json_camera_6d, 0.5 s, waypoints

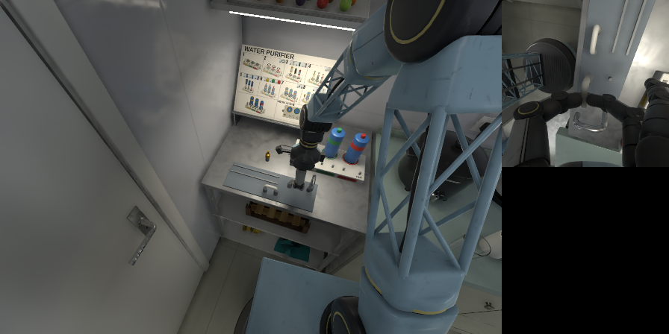R 179 54 878, -6 72 69, 22 -67 71, 4, tips 0 -16 158, 30 108 169, 0 11 160, -30 109 169. Base. Camera 1674, 0 -59 -81
{"arm": {"position": [0.179, 0.054, 0.878], "rotation": [-0.974, -0.192, 0.120, 0.219, -0.665, 0.713], "gripper": 0.004, "thumb": [0.000, -0.016, 0.158], "index": [0.030, 0.108, 0.169], "middle": [0.000, 0.011, 0.160], "ring": [-0.030, 0.109, 0.169]}, "base": [0.000, 0.000, 0.000]}

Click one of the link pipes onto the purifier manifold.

{"arm": {"position": [0.209, -0.012, 0.866], "rotation": [-0.934, 0.241, -0.265, -0.357, -0.695, 0.624], "gripper": 0.000, "thumb": [0.000, -0.005, 0.151], "index": [0.030, 0.106, 0.170], "middle": [0.000, -0.007, 0.149], "ring": [-0.030, 0.107, 0.170]}, "base": [0.000, 0.000, 0.000]}
